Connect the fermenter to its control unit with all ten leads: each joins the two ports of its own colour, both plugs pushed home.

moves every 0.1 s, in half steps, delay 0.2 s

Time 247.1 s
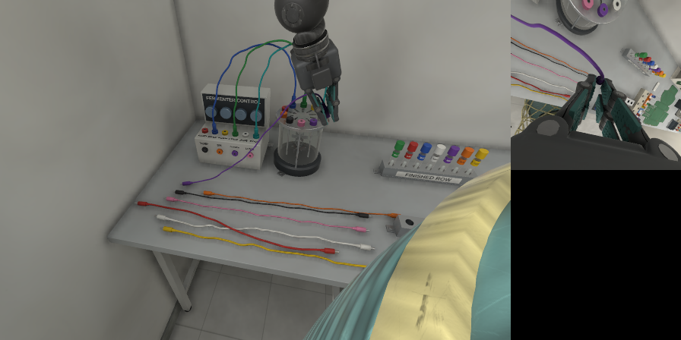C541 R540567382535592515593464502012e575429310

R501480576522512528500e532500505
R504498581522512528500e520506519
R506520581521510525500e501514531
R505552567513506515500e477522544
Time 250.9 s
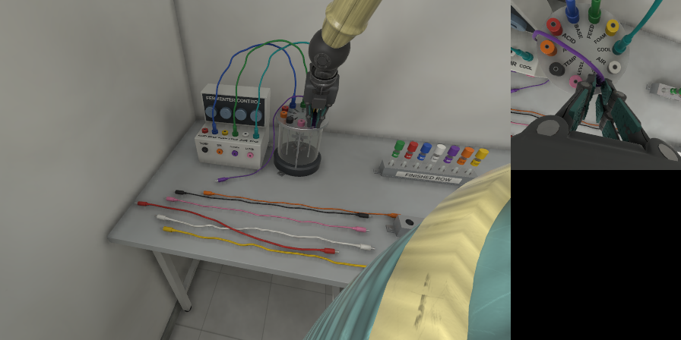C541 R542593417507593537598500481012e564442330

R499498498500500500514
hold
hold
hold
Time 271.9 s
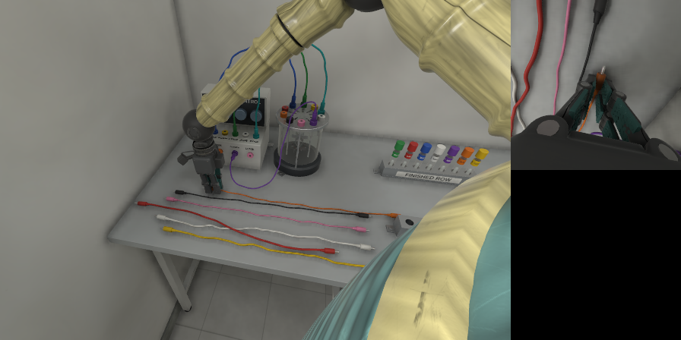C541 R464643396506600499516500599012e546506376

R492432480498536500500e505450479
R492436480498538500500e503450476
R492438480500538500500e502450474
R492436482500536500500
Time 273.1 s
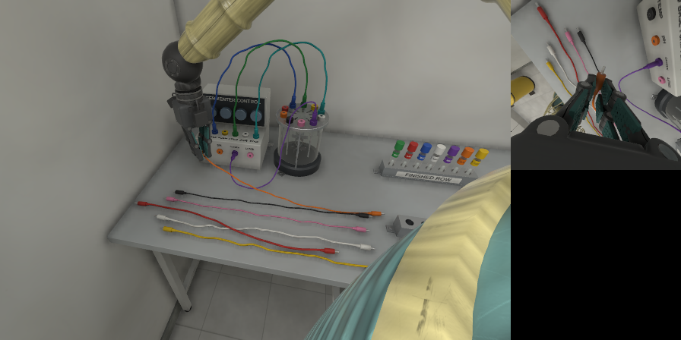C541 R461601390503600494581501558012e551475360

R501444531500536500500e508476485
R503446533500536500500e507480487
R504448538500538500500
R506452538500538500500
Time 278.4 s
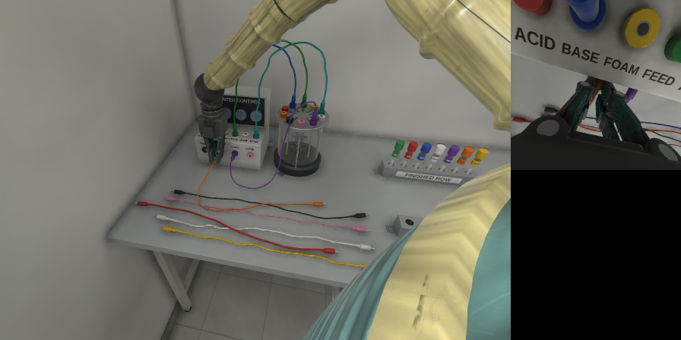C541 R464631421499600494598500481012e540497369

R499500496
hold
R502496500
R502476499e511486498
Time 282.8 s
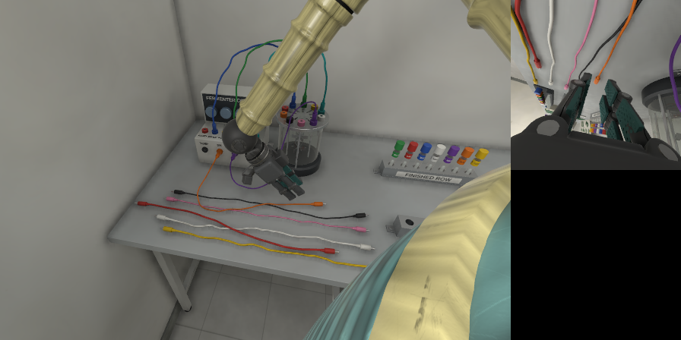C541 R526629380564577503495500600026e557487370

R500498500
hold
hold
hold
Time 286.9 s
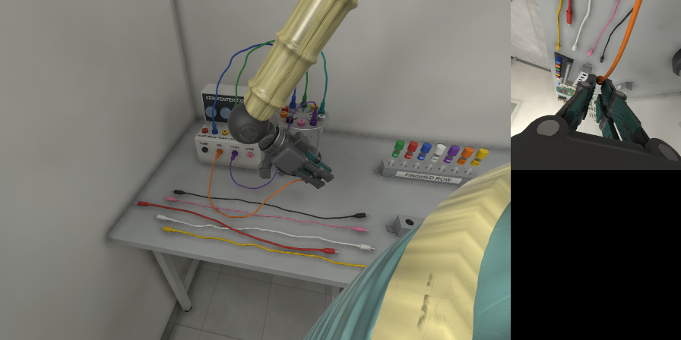C541 R539602364574567503497499600012e561467358

R486402480497500532500e623444457
R487406493496500534500e631458458
R489412512498500536500e635476468
R493420529498500536500e633492477
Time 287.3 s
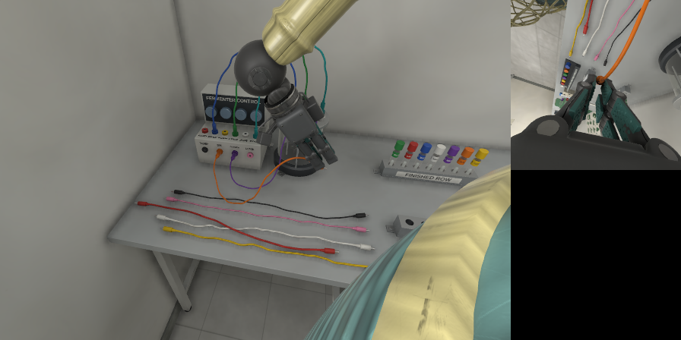C541 R535581358556583502496500600012e585452347

R497430551498500536500e624510486
R499438566498500534500e618524494
R502448579498500534500e608536504
R504456589500500535500e597542508
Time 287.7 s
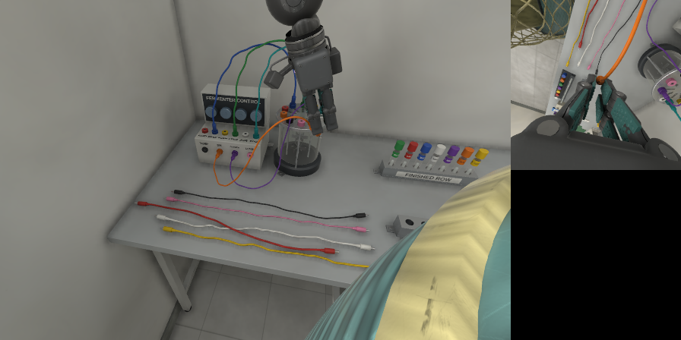C541 R534564366531595500496501600012e614449342

R507466596501500531500e583548515
R510472601501498529500e567552520
R509478603500498527500e559552522
R510480601500500527500e548552521
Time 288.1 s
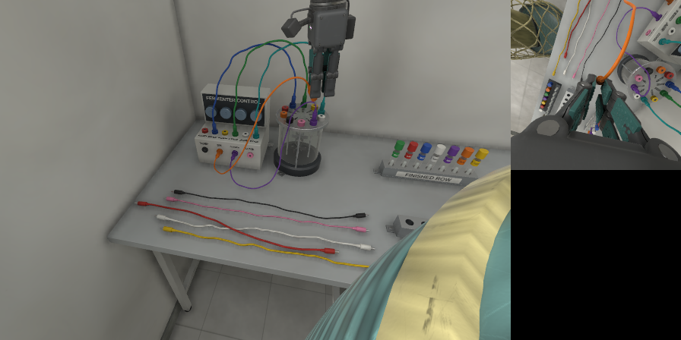C541 R536555386507600499496501600012e636458344

R510480601502500527500e542552522
R509480603502500527500e535552525
R507486602500500527500e526552529
R501498601500500527500e517554533
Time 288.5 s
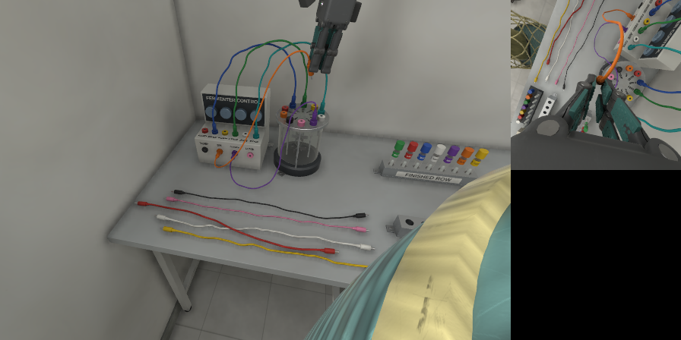C541 R538550408486599499495501600012e647470349

R493520591500500525500e508556537
R482542576501500521500e497554538
R472566549503500515500e488544536
R464580522e480532532
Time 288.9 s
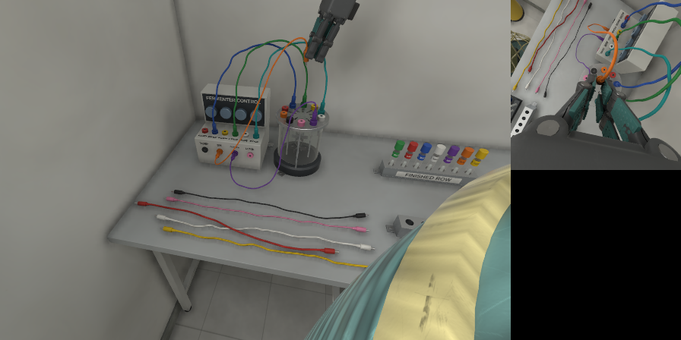C541 R538552430467595497495501600012e650482356

R460586503501500502500e474526531
R460586495e473524529
R466576494e476522525
R474560496
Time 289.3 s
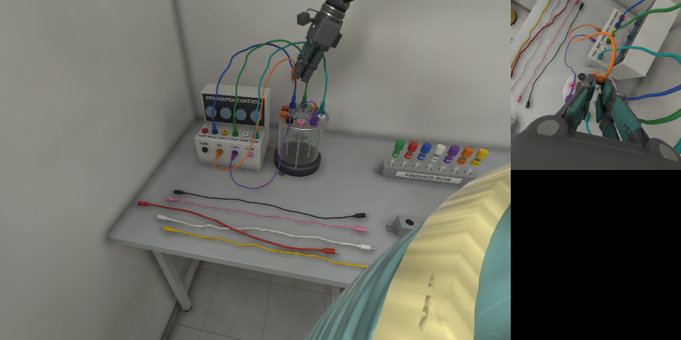C541 R531569435463593498495500600012e646490364

R484534496
hold
hold
hold
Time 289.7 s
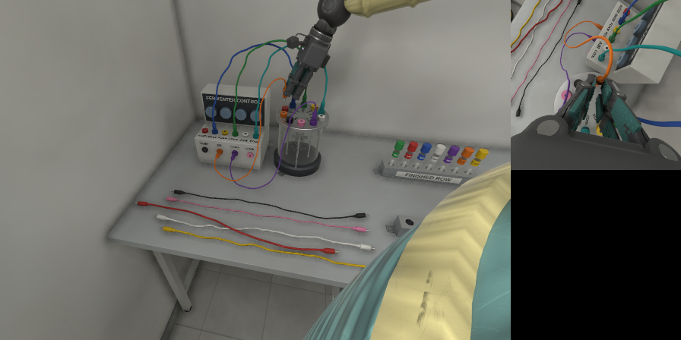C541 R527580435463593498495500600012e642494368

hold
hold
hold
R500518500
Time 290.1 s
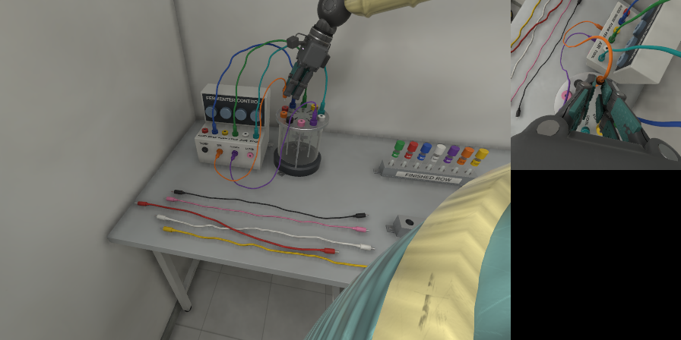C541 R527580435463593498495500600012e642494368

R500538500
R500542500500500502500
R500532500
R500524498
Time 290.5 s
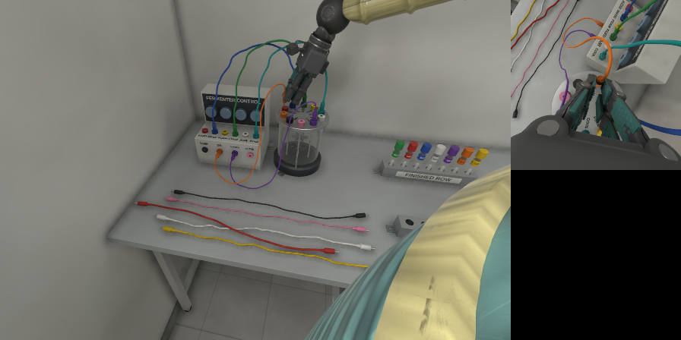C541 R527585435463593498494500600012e641495369

R500520498
R498516500
R498512500
R499508498
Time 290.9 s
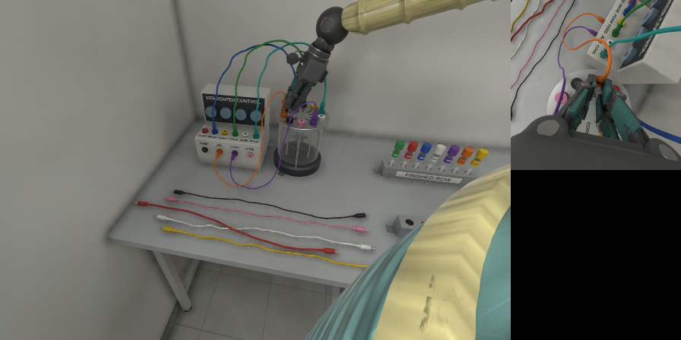C541 R527590435462592498495500600012e641498370

hold
R499506498
hold
R500508498499500498500
R501516496497500495500
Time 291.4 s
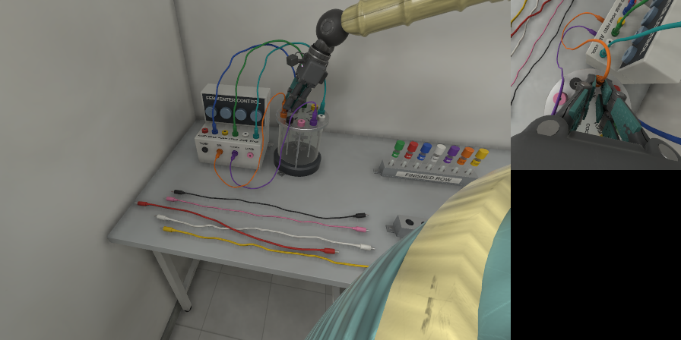C541 R527591435462592499495499600012e641498370

R503526497497500493500e490508508
R505536497497500493500
R507542497496500491500
R507538497
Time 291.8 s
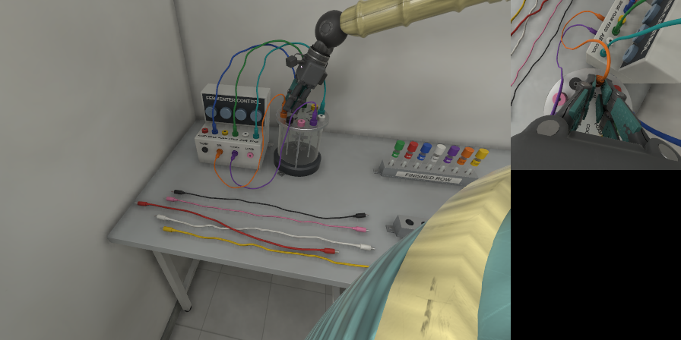C541 R527592435463593499495500600012e641498371

hold
hold
R505526497497498493500
R502516499499498496500
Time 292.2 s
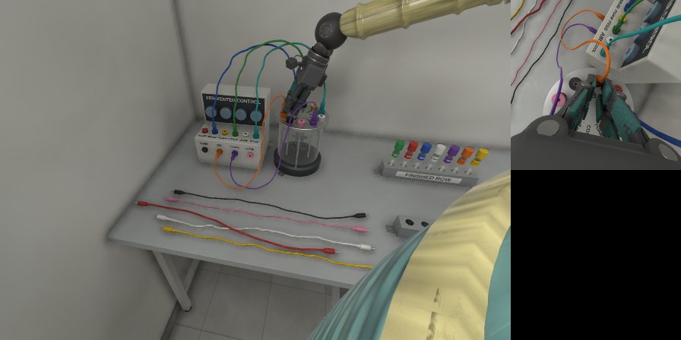C541 R527593435462593498495500600012e641499371

R500506498499498498500
R498498500500498500500
R498496500
hold
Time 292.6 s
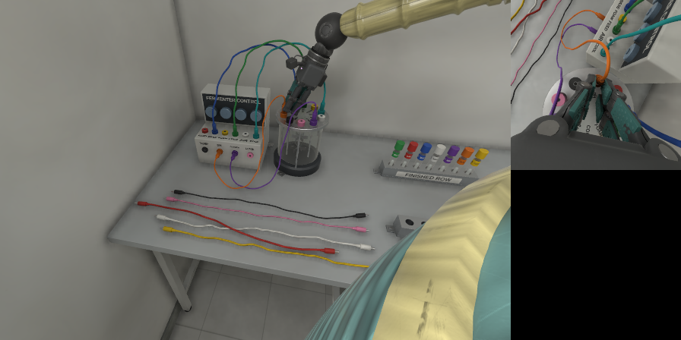C541 R527593435462593498495500600012e641499371

hold
R500496498500500500514
hold
hold
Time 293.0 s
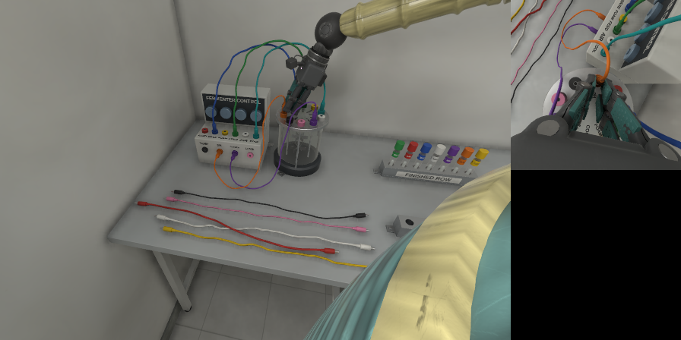C541 R527593435462593498494500600012e641499371

hold
R508490500
R522474501
R534448502
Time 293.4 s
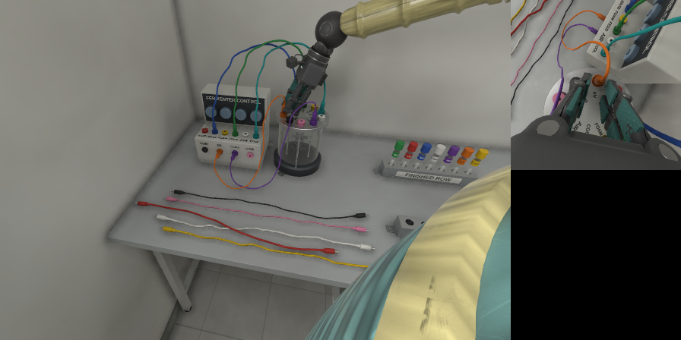C541 R527592435462593498494500600027e641499371

R539424501e537484474
R539410501e538482470
R538404503e534476469
R533398501e523470470
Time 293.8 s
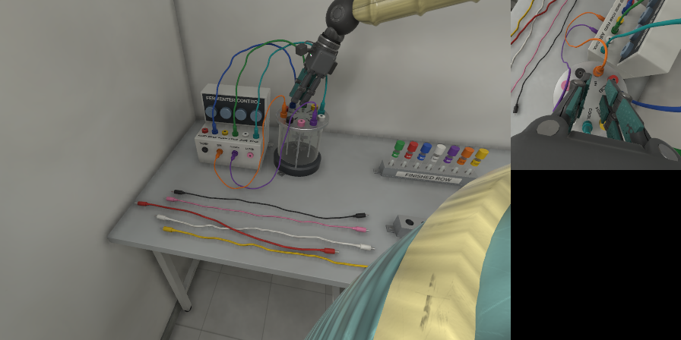C541 R534582435462593498494500600027e647496366

R521394497499502498500e513466472
R498398489499502496500e495462478
R468406480499502494500
R438422473499502494500
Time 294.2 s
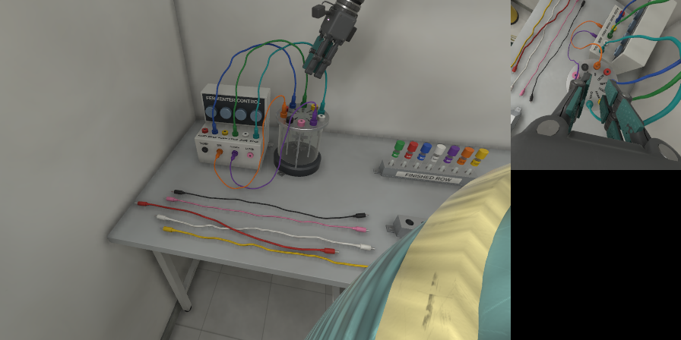C541 R541560435462593498495500600027e653490359

R417442468500502492500
R405460466500504492500e422454509
R401470467500504492500e418458510
R401480467500504492500e412462508
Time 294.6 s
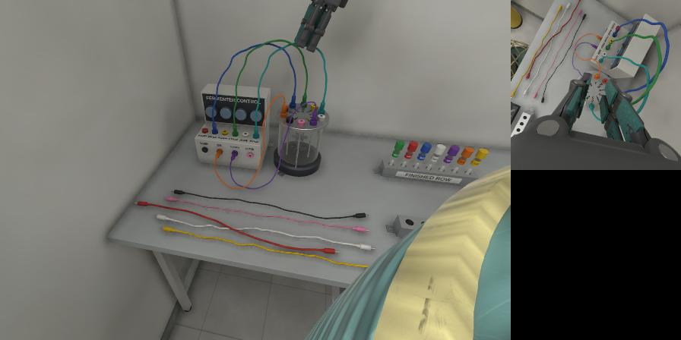C541 R530542430467594498497501600027e643479358

R399488466500504492500e408466507
R397504464498504491500
R399520464498504491500
R405536468500504492500
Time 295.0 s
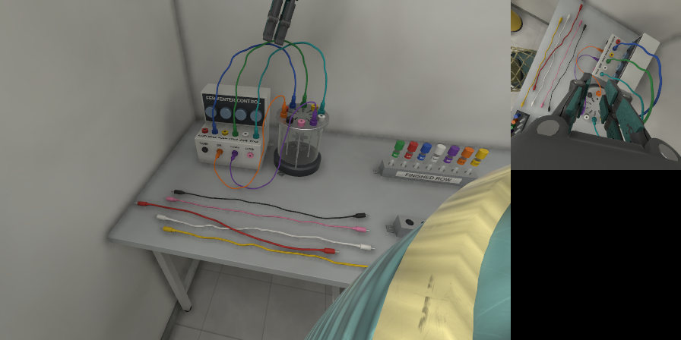C541 R508538423473596499500501600027e624470359

R411548469500504492500e409496512
R415556468500504492500e411504514
R418564471500504492500e409508512
R424570474500504492500e409512510
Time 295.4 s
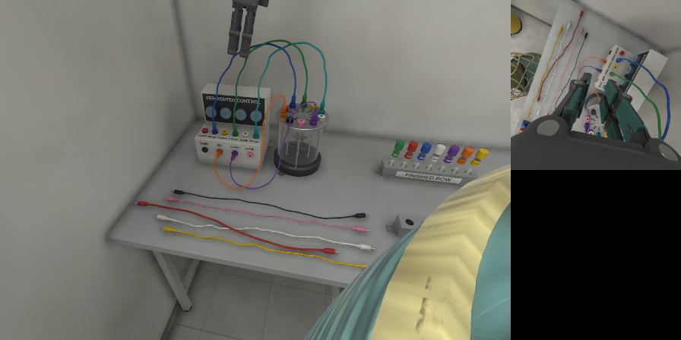C541 R487545415481598499503502600027e602466361

R428578473500504492500e411518510
R434580476502504492500e416522509
R436582477502504492500
R437584477499504494500
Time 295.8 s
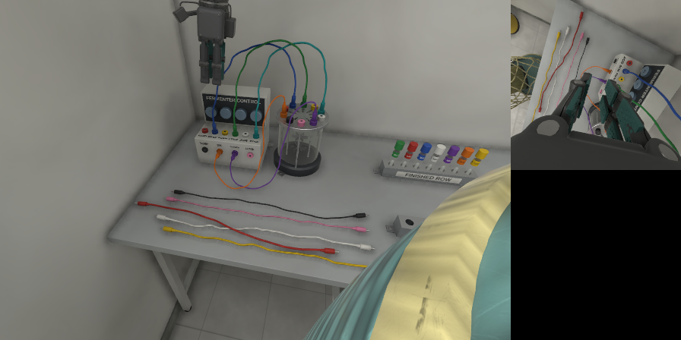C541 R470560409488599499506502600027e582469364

R439588478499502494500
R443588481500502492500e418544508
R443588479500504492500e419546506
R441588478499504494500e418548501
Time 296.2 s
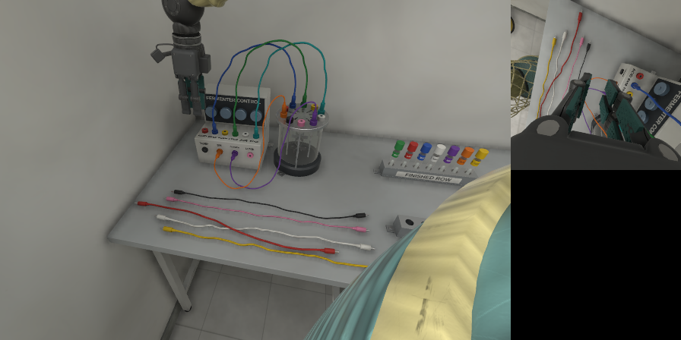C541 R456579405494600499509501600027e563476365

R441586478501504494500e418552498
R441586478502504492500e419558496
R441586478502504492500
R445584479499502494500
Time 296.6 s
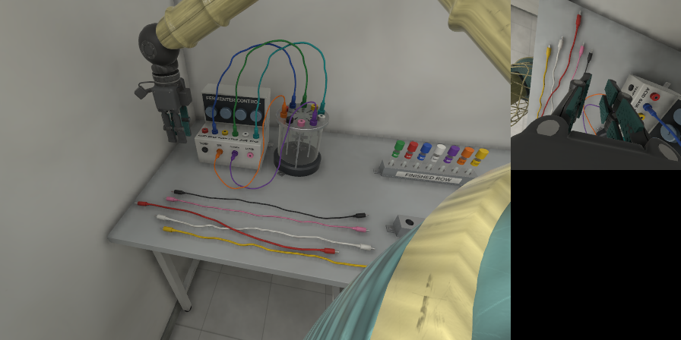C541 R443599400500600499512501599027e544487366

R451574482499502494500
R466552488501502496500
R485522494
hold
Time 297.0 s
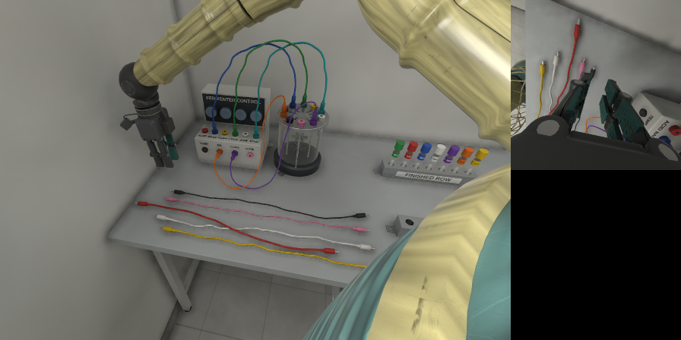C541 R431617396506600498514501599027e527501364

hold
hold
hold
R511520496
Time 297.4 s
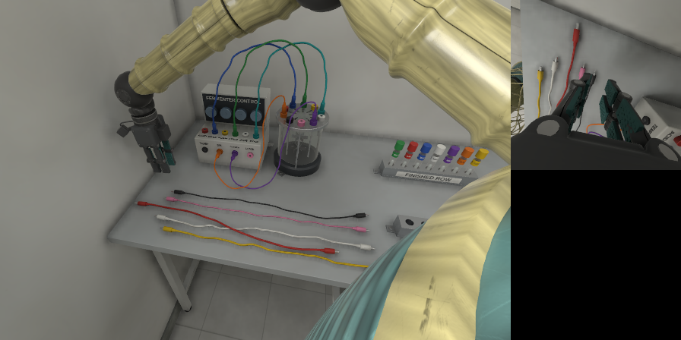C541 R429620395507600499515500599027e524504363

R522542493500502500500e508512510
R531562491500504500500e509520514
R535572490e507522514
R533568491500502500500e506520512
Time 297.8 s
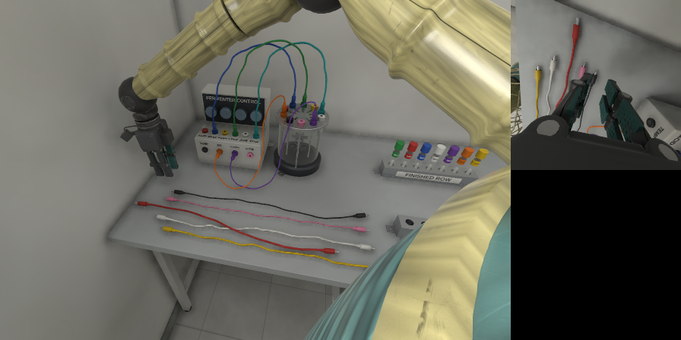C541 R431624395507600499515500599027e525505364

R526558494500502500500e502520509
R515546495e497520505
R507540496e493522504
R500528498e493518503
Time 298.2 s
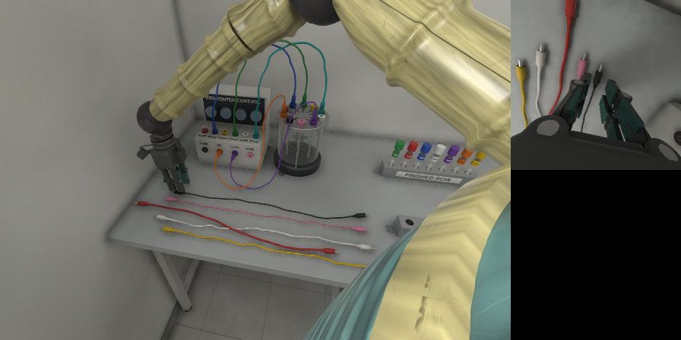C541 R438639393507600499517500598027e526509367

R500520500e496514501
R500510500e498508501
Re500502500
hold
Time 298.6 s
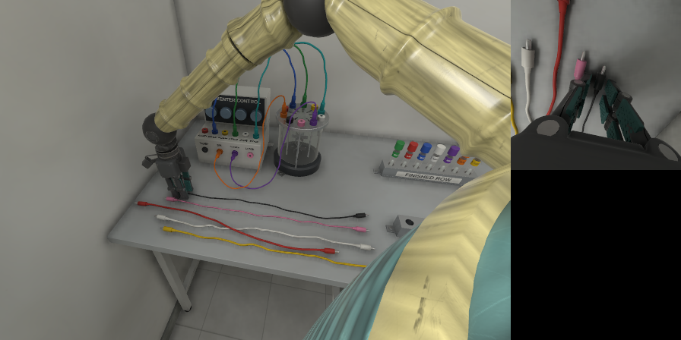C541 R439646393507600499517500598027e525514368

hold
R500504500500502498490
R500504500500502498490
R500504500500500500490
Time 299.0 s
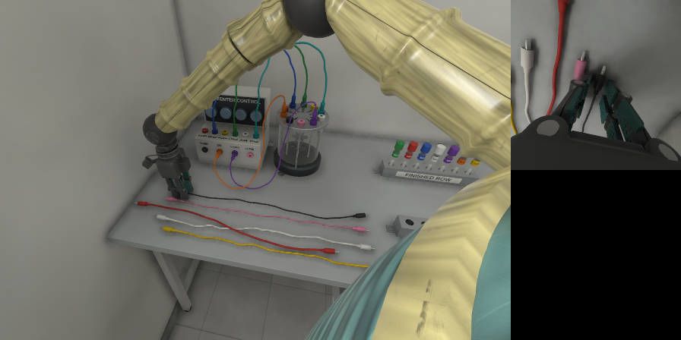C541 R439646393507600499517500598026e525513368

R502504500500500500485
hold
hold
hold
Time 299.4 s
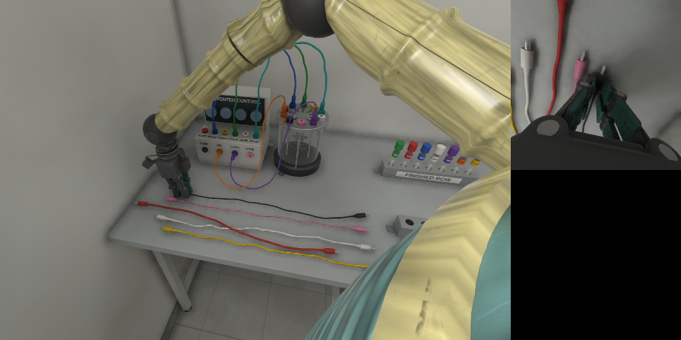C541 R439646393507600499518500598013e525513367

hold
R500478500
R500452498500504500500
R503438488500516500500
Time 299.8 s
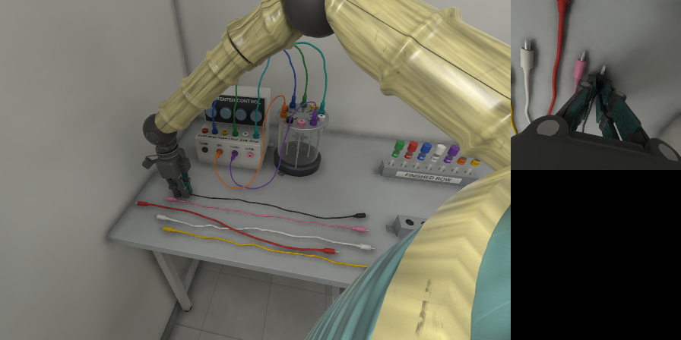C541 R439646392507600499518500598012e525513367

R505438481500528500500e511448486
R503444478498534500500e509452486
R503448480498536500500e506454483
R504452484498536500500e506456481
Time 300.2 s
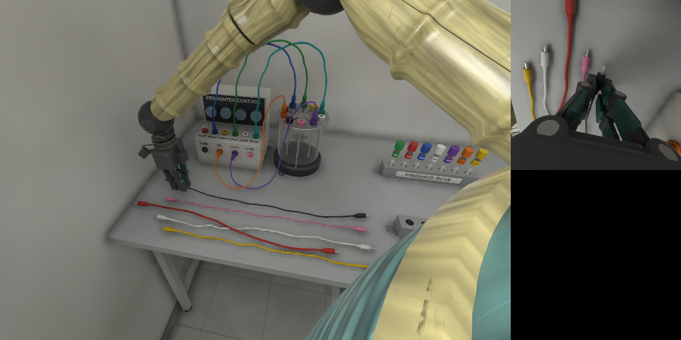C541 R439634390506600499529499596012e527504365

R506452493500536500500e508460483
R508454502500536500500e509464486
R508454510498536500500e511468488
R507454516498536500500e510472490
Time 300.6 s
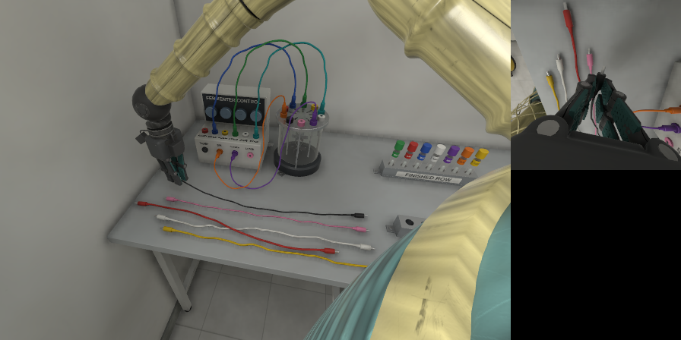C541 R440623387506600497554500584012e528493361

R508456518500536500500e510474490
R509456523500536500500e510474490
R511456525500534500500e510476492
R510456529500534500500e510478492
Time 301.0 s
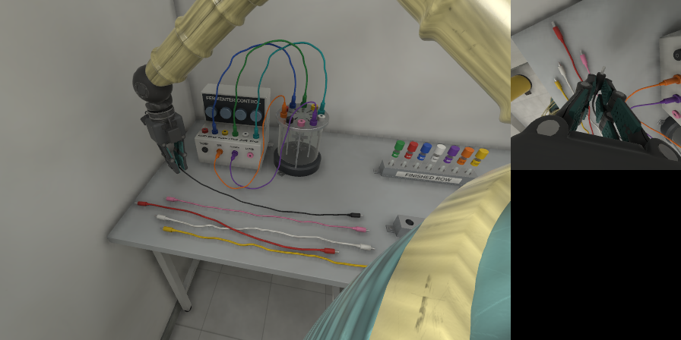C541 R442613390504600495575500566012e531487358

R510458529500536500500e510480492
R509458531500536498500e510482492
R508456535500536500500e508482492
R508460535500536500500e508484494
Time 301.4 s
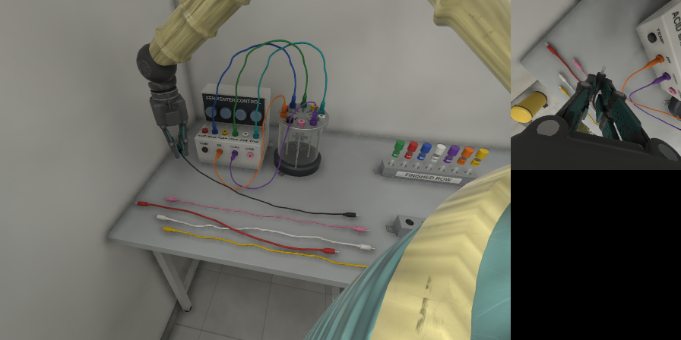C541 R444604396503600494590500543012e534481356

R511464533500534500500e506486493
R510472535500534500500e503490495
R510480535500536500500e500496498
R510494537500536500500e498502500
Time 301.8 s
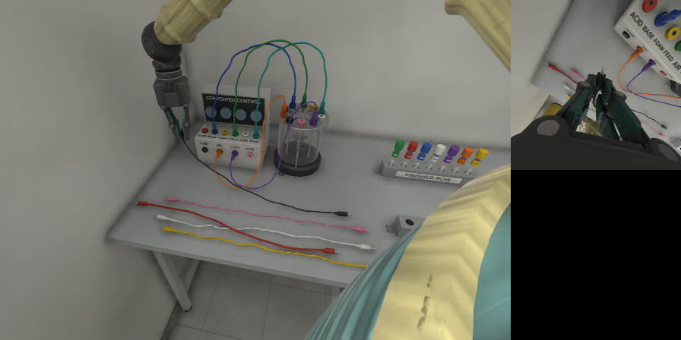C541 R446595403501600493599500517012e535478355

R510514535500534500500e495512505
R508546528500526500500e489528514
R507572522502518500500e485538519
R505588513502510500500
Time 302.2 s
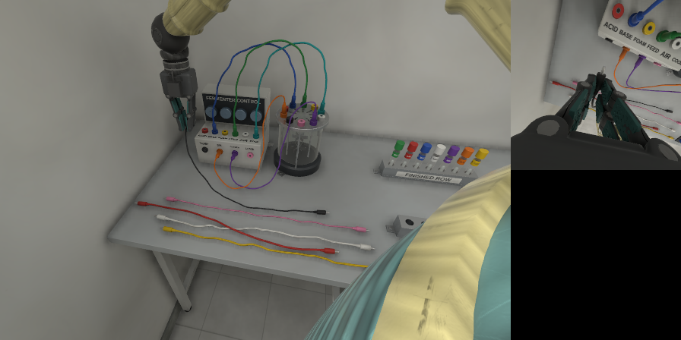C541 R449594411499600493599500490012e535479355

R502590509
R501592504
R501590504
R500580502
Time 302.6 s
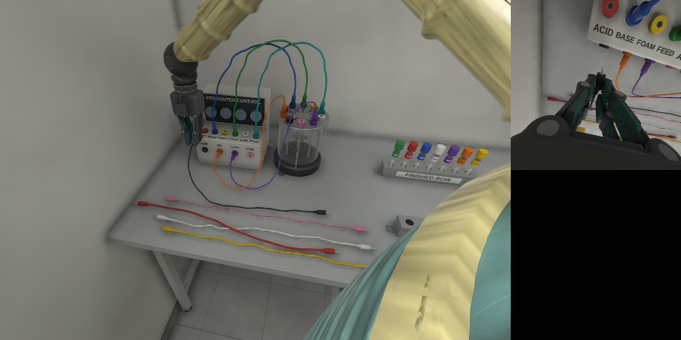C541 R450612415499600493598500481012e531489360

R501564502e492542517
R502536500
hold
hold
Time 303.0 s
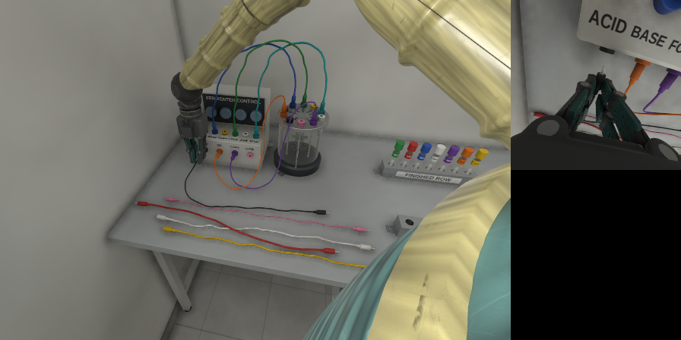C541 R450629416499600493598500481012e528499363

hold
hold
R499498514
R498498524498500500500
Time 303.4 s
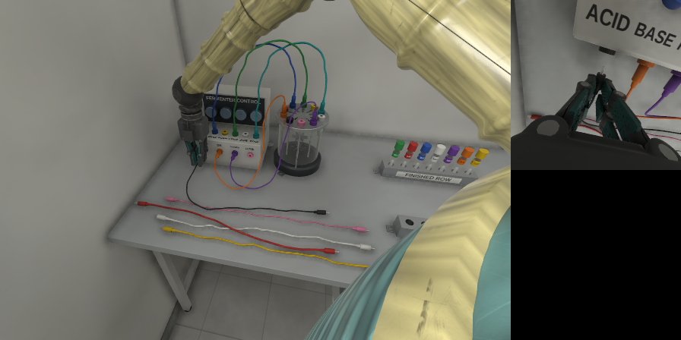C541 R450631416499600494598500481012e528500364

R501498523
R502500517
R503500513
R502500511
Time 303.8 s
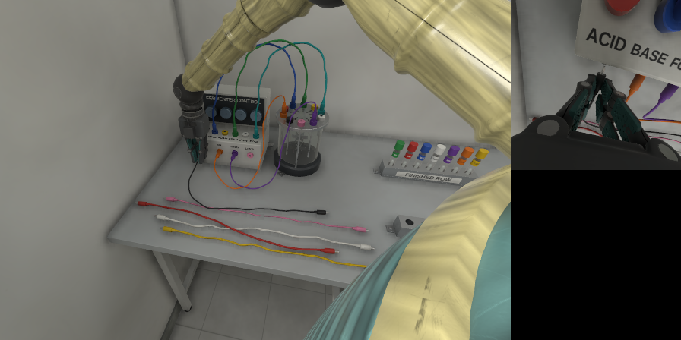C541 R450631420499600492598500481012e528503365

hold
R501500504
hold
hold
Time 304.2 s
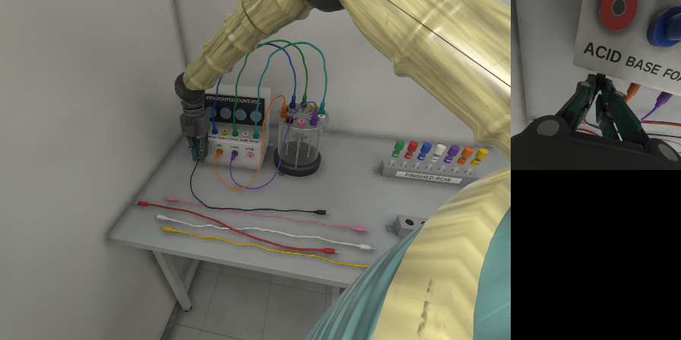C541 R450630422499600492598500481012e528504366

R507498514504502499500
R513496525
R517494533506502499500
R521492534506504499500
R522492536
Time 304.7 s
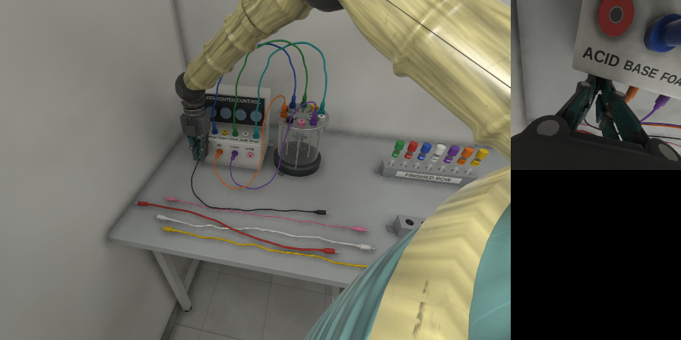C541 R450630423499600493598500481012e528504366

R522492536
R522492536
R524492536509504496500
R524492536
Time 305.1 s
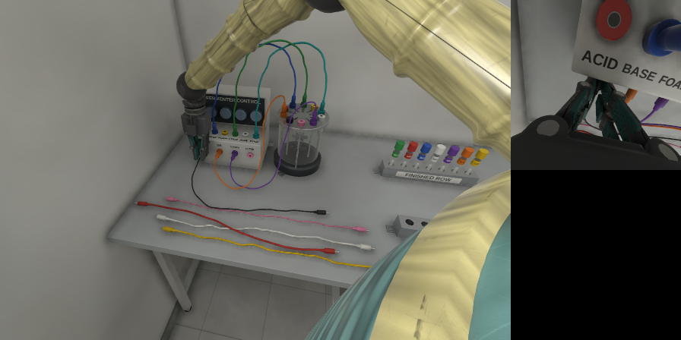C541 R450630423498600493598501482012e529505367

R523492534
R518494527507504497500
R512496517505504497500
R506498508503502497500
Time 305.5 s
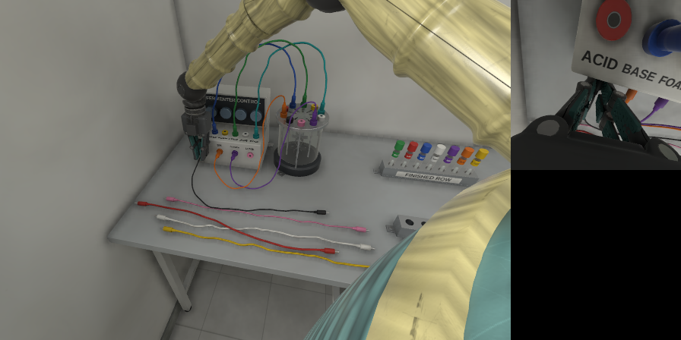C541 R451630423498600493598501482012e530505367

R502498500501502496500
R500498498
R500498498
R500498498
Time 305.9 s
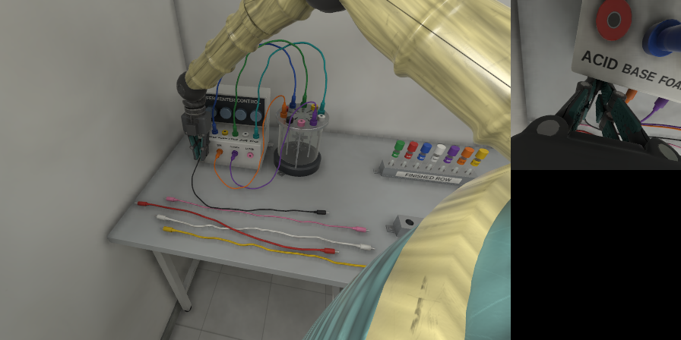C541 R450630423498600492598500482012e529505366

R500498498500500500500
hold
hold
R499498498500500500514
